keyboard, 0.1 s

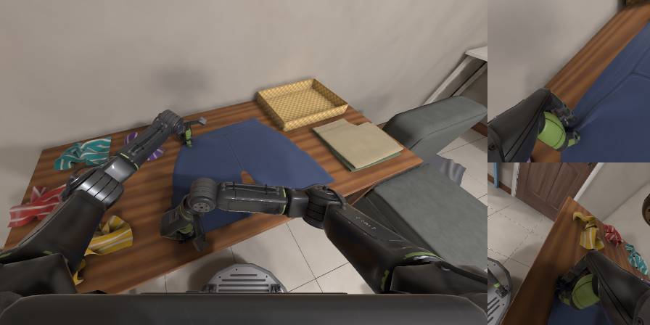R -194 574 160, 0 100 -1, -98 0 -21, 10, tips 14 24 125, 21 49 125, 4 51 126, -13 47 121, -28 49 109. L -247 575 580, 0 100 2, 18 2 -98, 15, tips 15 -18 125, 21 -48 125, 4 -49 125, -12 -47 122, -28 -49 109. Base. Head 0 52. Camera 1351, 0 79 62, 100 0 0

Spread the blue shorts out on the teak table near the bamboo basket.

R> x10 thumb 1 17 -6 index -1 -7 -4 middle 0 -2 -2 L> x15 thumb 3 -16 -9 index -1 9 -5 middle 0 5 -2
